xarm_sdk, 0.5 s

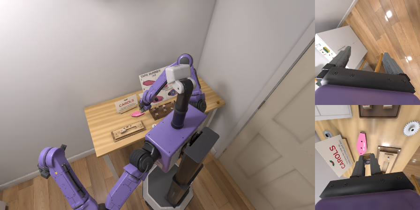R 433 -94 123, 32 7 -95, -94 17 -30, 19. L 359 588 285, 26 31 -91, -88 -32 -36, 94. Base. Camera -181 445 1142, 42 -50 -76, -73 -68 4
right.set_servo_cartesian([433.2, -93.7, 123.5, -162.3, 6.9, -97.9])
right.set_gripper_position(175)
left.set_servo_cartesian([358.6, 588.4, 285.3, -158.5, 10.9, -65.6])
left.set_gripper_position(850)
base.move(0.0, 0.0, 0.0)

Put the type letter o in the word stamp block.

right.set_servo_cartesian([429.9, 28.3, 116.1, -163.5, 9.4, -105.8])
right.set_gripper_position(0)
left.set_servo_cartesian([358.7, 588.5, 285.3, -158.5, 10.8, -65.7])
base.move(0.2, 0.0, 0.0)
